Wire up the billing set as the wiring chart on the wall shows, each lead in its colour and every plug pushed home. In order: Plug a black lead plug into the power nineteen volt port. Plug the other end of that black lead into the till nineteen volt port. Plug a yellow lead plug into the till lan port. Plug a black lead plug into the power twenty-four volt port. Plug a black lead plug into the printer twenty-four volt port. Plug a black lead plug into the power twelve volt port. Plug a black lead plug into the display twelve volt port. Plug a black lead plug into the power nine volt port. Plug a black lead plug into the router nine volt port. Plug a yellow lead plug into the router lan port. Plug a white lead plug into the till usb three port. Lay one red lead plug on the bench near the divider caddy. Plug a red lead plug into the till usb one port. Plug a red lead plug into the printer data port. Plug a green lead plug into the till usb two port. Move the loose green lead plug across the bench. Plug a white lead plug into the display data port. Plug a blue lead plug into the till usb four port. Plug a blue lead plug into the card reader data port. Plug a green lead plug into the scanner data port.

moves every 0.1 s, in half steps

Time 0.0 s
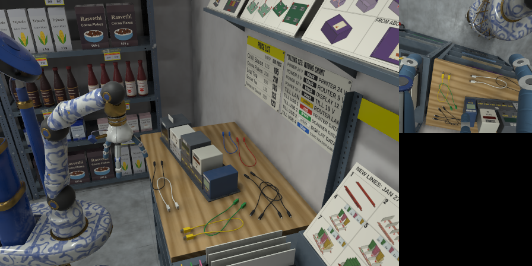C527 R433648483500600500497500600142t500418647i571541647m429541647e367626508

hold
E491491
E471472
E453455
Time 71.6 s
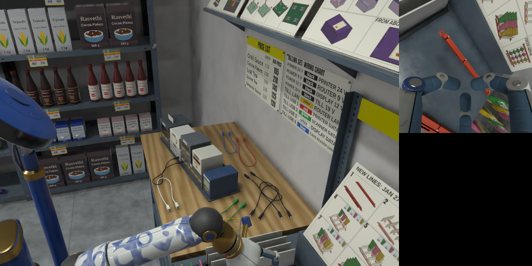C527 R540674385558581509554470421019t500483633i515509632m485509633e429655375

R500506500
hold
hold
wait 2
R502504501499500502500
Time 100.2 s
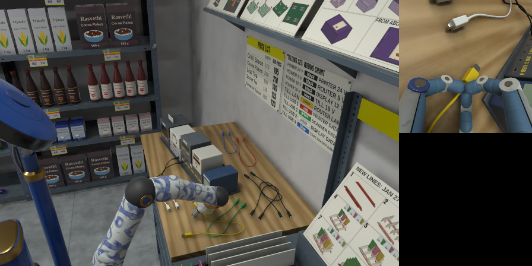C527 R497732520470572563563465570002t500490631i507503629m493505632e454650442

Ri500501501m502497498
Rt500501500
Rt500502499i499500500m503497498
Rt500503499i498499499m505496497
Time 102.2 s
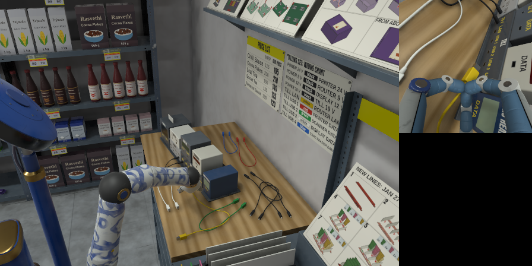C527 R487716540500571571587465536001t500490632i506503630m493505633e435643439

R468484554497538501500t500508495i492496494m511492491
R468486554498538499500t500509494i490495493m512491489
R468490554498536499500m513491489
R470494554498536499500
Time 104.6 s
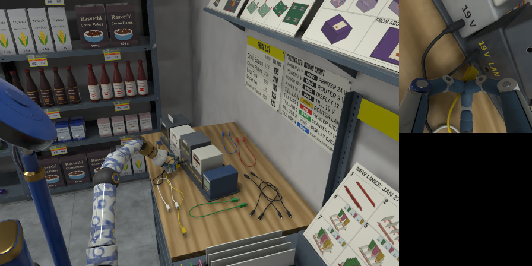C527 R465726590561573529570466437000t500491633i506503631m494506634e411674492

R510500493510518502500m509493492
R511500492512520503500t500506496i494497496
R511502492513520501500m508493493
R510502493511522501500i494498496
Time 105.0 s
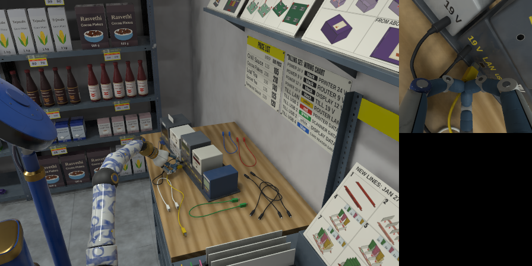C527 R468726589564572527561473426000t500491633i506502631m494506634e410675493

R511502494510520502500
R512500499506512501500
R509498500i495498496
R507500503500500500500
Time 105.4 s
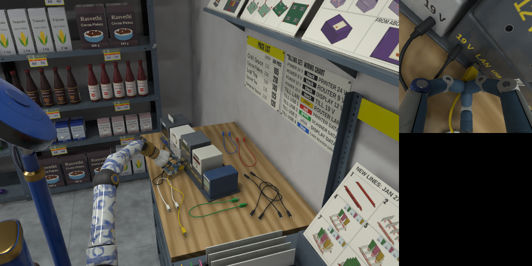C527 R470726588566571524554477419000t500491633i506503631m494506634e410677494

R509500504
R511500505
R514500504t500507496i494497496m509493493
Rt500507495i493497495m510492492
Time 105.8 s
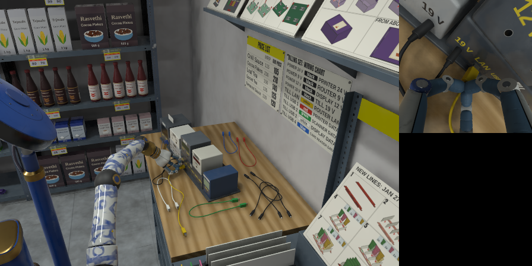C527 R471726589566571524554477419000t500491633i506502631m493506634e411678495

Rt500508495i492497495m511492491
hold
hold
R510500502t500511492i488494490m515490486
R517500506t500514490i485492487m518488483
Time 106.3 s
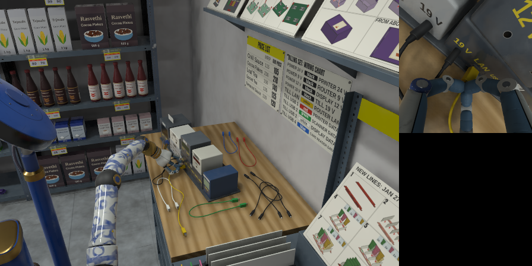C527 R472726589566571524554478419000t500491633i506502631m493506634e412678495

R519500507m518488482
R519500507
hold
hold
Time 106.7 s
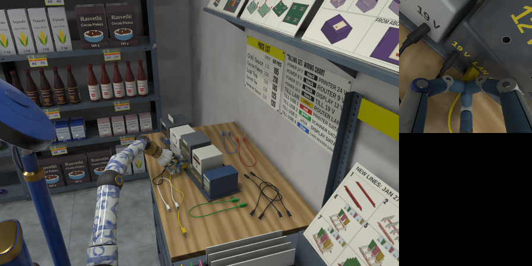C527 R473726590566571524554477419000t500491633i506503631m493506634e413680496

R506500501
R502500496t500509493i491495492m513491488
R499500497t500499497i501501498m501498495
Rt500492500i509506501m493503498
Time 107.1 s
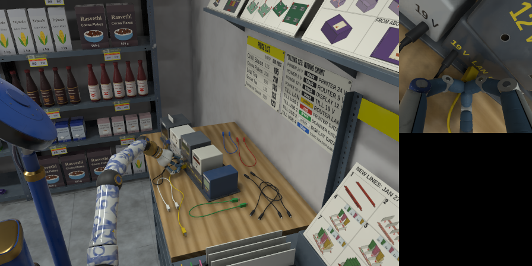C527 R473727590566571524554477419001t500490632i506503630m493506632e412679495

Rt500491501i509506502m491503499
R498498499t500492501m491504501
R496494498t500495500m496502501
R495486497499500502500t500497500
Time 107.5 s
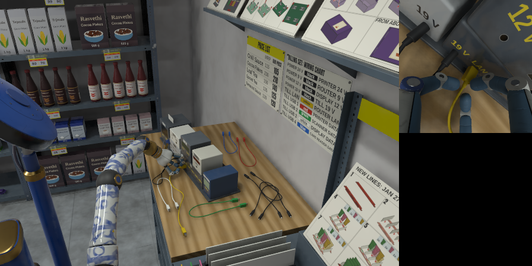C527 R472726589566571524554477419020t500481632i515508632m485509632e412679495

R493474497490500507500i501501500
R491466496482498511500t500501500
R486460493481498513500t500502500
R484462492483500512500
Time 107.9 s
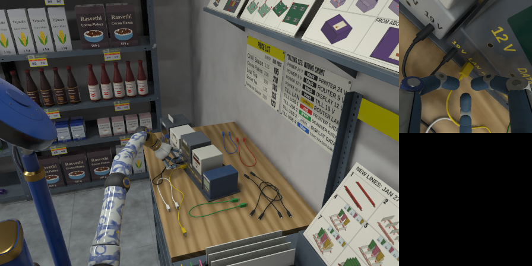C527 R469717588560578516556473422020t500482632i515509632m485509632e419684499

R490480493490500507500
Re519530511
hold
hold
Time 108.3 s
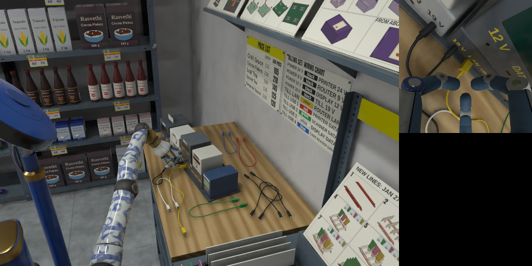C527 R469717588558580514557472423020t500482632i515509632m485509632e425694503

hold
hold
R501498498
R501492498e500492500
R500482500e500482500
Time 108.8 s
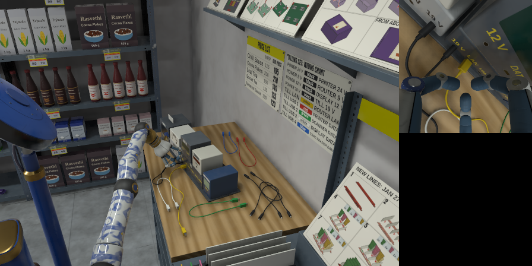C527 R469715588558580514557471423020t500482632i515509632m485509632e425693503

R500472500e500472500
R500462500e502466501
R500456500e502460501
R500448500e501454498
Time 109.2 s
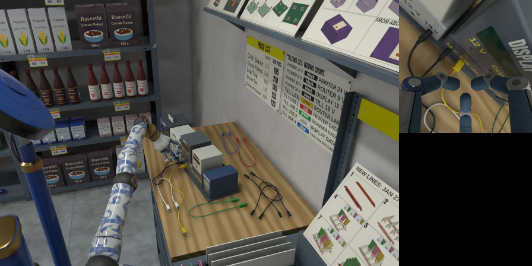C527 R469707588559580514557471423020t500482632i515509632m485509632e425686503

R500448500e501454498
R500450500e501454498
R500454500e500454500
R500456500e500456500
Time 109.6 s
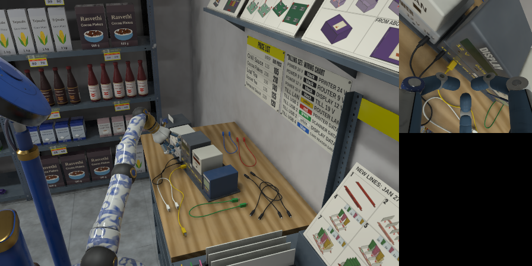C527 R469696587559580514557472423020t500482632i515509632m485509632e425675503

R500456500e500456500
R499452502e500454500
R499452502e500454500
R500454500e500456500
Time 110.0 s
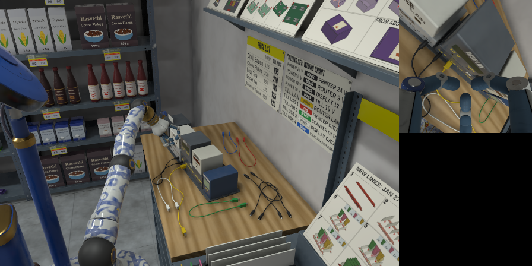C527 R469686588559580514557472423020t500482632i515509632m485509632e425665503

R500456500e500456500
R500456500e500456500
R500454500e500454500
R502454501e500456500
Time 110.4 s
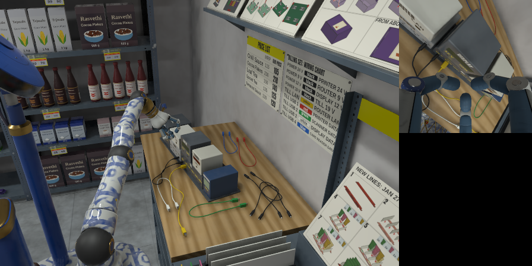C527 R469676587559580514557472423020t500482632i515509632m485509632e425655503

R500454500e500456500
R500456500e500456500
R499454502e500454500
R500454500e500454500
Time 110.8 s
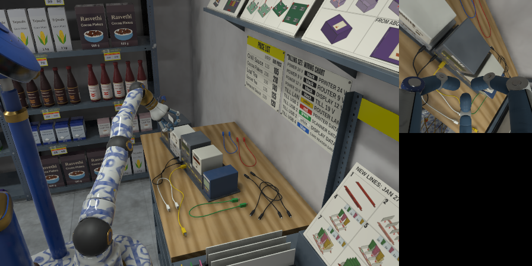C527 R469666588559580514557472423020t500482632i515509632m485509632e425645503

R500454500e500456500
R502458501e500456500
R502466501e500458500
R500478500e498470499
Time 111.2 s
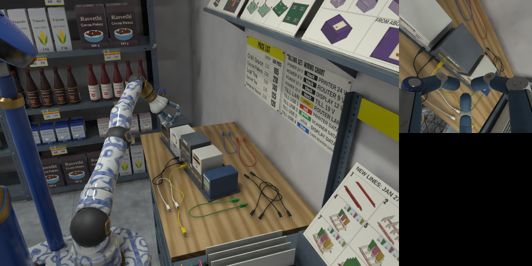C527 R469658588558580514557471423020t500482632i515509632m485509632e425636503

R500486500e500484500
hold
hold
hold
hold
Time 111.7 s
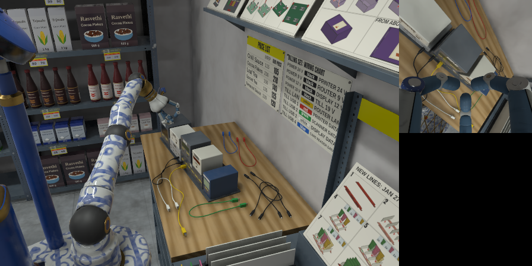C527 R469657588559580514557471423020t500482632i515509632m485509632e425634503

B501502500
B507512500
B515524500
B519532500
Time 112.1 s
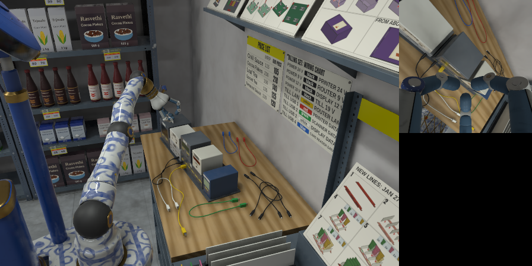C527 R470657596558580514557471423020t500482632i515509632m485509632e426634509

R500502500 B518532500
B513522500
B505509500
hold
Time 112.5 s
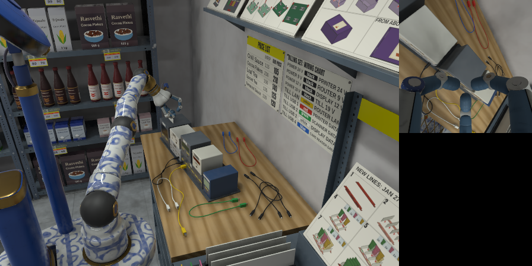C527 R471657604558580513557471423020t500482632i515509632m485509632e427634520

hold
hold
hold
hold
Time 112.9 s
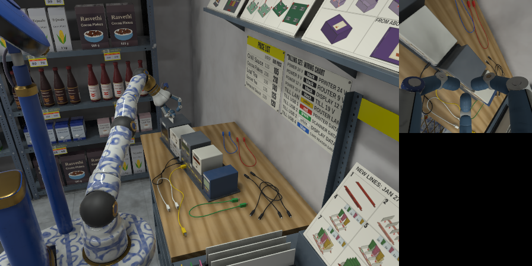C527 R470657605558580513557471423020t500482632i515509632m485509632e426634520

hold
hold
R511506490499500502500t500496500i504502500m496502500
R524516476498498504500t500494500i505503500m495503500
R527518466499498506500
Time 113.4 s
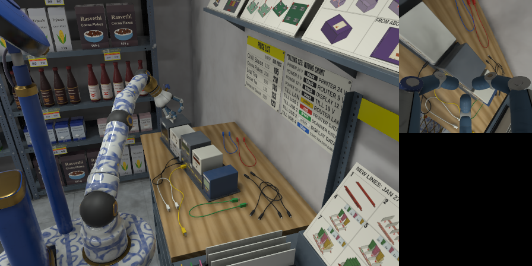C527 R473659602557581513558471423026t500479633i518510632m482511632e424623515

R526518468499498506500
R530522468499496506500
R545530451498496510500
R560534433497496512500
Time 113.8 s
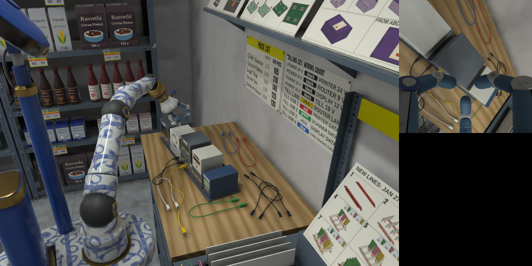C527 R480664594553584513561474425031t500476632i520512632m480512632e425611507

R567534428498494514500
R568530426497494516500
R569528424495496515500
R569526424494496513500
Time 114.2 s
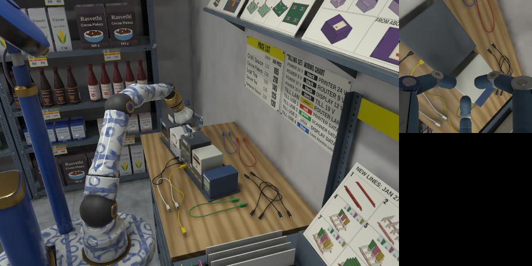C527 R495672577543589513566479428031t500476632i520512632m480512632e433602497

R568526426496494514500
R569526424495494515500
R570524427495494515500
R570526427493494514500
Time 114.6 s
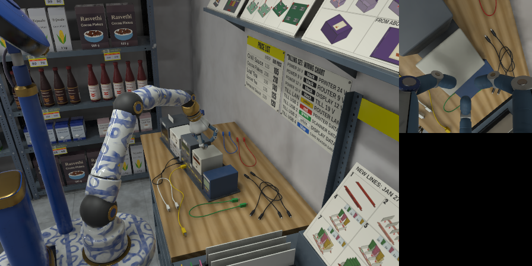C527 R509678561533594512572484432031t500476632i520512632m480512632e443598489

R569526424494496513500
R568526426496496514500
R568526426496494514500
R570528427494494513500
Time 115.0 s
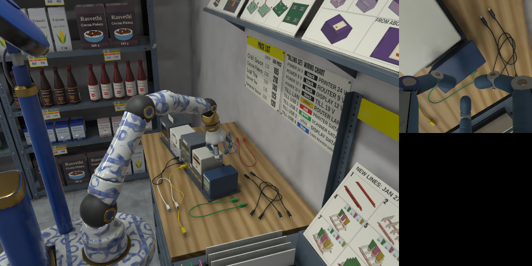C527 R522683546524597509575488435031t500476632i520512632m480512632e454600484

R568526426494494513500
R565530427494496513500
R565538431494496513500
R561552436494496513500
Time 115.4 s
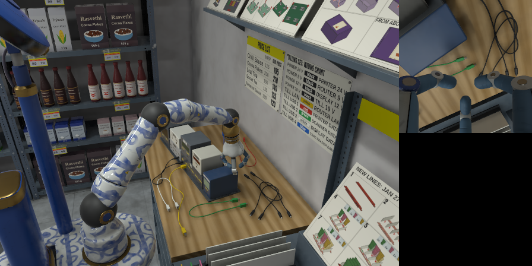C527 R539691528512599505579494439031t500476632i520512632m480512632e466606481

R554564441495496511500
R550572446497496507500
R544580454497496505500
R537586460497498505500
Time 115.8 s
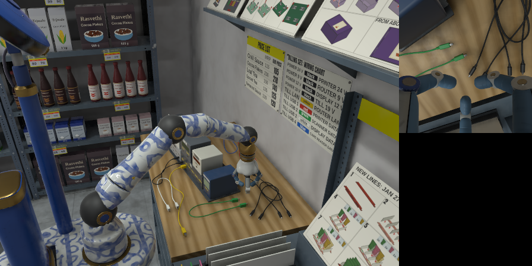C527 R549707516505600502581498442031t500476632i520512632m480512632e479616479

R531582466497498505500
R527570471497498505500
R523556475496498503500
R517540482
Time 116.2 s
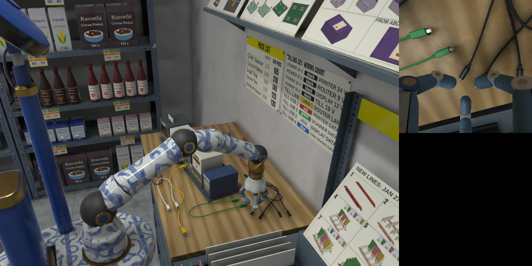C527 R555723509500600500582500443031t500476632i520512632m480512632e487628478

R506518492500500500500
R501504498
hold
hold
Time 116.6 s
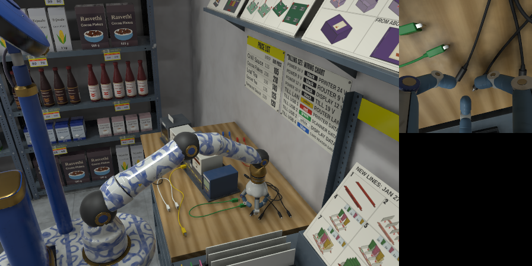C527 R556726508500600500582500443031t500476632i520512632m480512632e488630478

R496514505
R494530508
R497536507500498500500
R498528504
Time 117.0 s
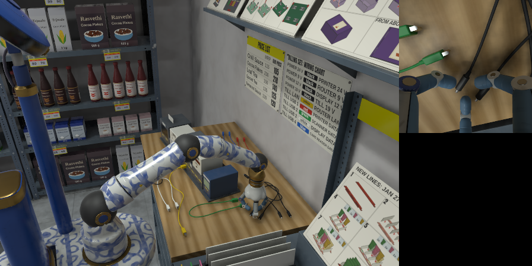C527 R555732509500600500583500444031t500476632i520512632m480512632e489633479

R500522500
R498516499
R500508500
hold
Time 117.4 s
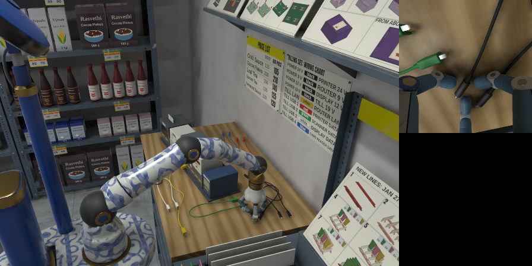C527 R555734509500600500583500444031t500476632i520512632m480512632e489634479

hold
Rt500506500i496498500m504498500
R500502500
Rm504498500
Rt500503500i496498500m504498500
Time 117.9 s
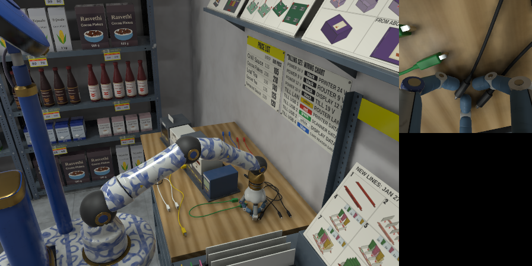C527 R555734509500600500583500444022t500482632i517510632m483510632e489634479

Rt500503501i497498501m503498501
Ri497498501m503498501
Rt500498500i496497500m504497500
Rt500500499i498499499m502498499
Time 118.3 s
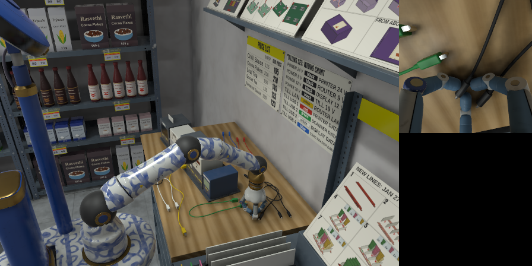C527 R555734509500600500583500444017t500484633i514509633m486509633e489634479

Rt500503498i496498497m503498497
Rt500506497i495497496m504497496
hold
Rt500506498i495495497
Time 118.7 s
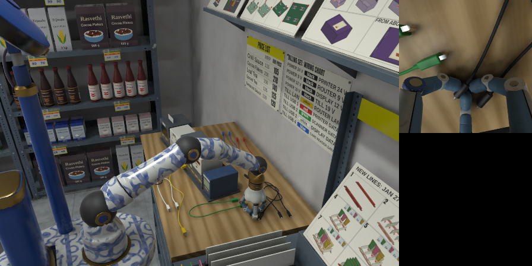C527 R555735509500600500583500444013t500484632i512508631m489507630e489635479

Ri496495497m502497499
Rt500505498
hold
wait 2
Rt500505497i497494497
